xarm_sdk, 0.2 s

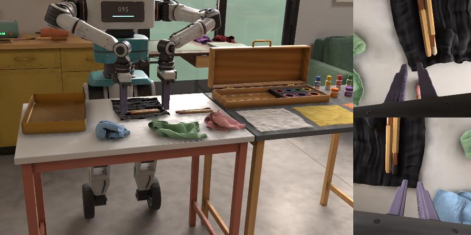R 489 -56 47, 0 0 -100, 100 1 0, 21. L 476 129 47, 0 0 -100, -100 -1 0, 22. Base. Camera 2111 -300 618, -90 27 -35, 27 96 3
right.set_servo_cartesian([489.1, -56.0, 46.5, -179.9, -0.2, 90.6])
right.set_gripper_position(139)
left.set_servo_cartesian([476.5, 129.4, 46.7, -179.8, 0.3, -89.3])
left.set_gripper_position(145)
base.move(0.0, 0.0, 0.0)

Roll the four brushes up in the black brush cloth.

right.set_servo_cartesian([489.5, -56.2, 37.0, -180.0, -0.2, 90.6])
left.set_servo_cartesian([474.4, 128.9, 37.2, -179.8, 0.2, -89.3])
left.set_gripper_position(125)
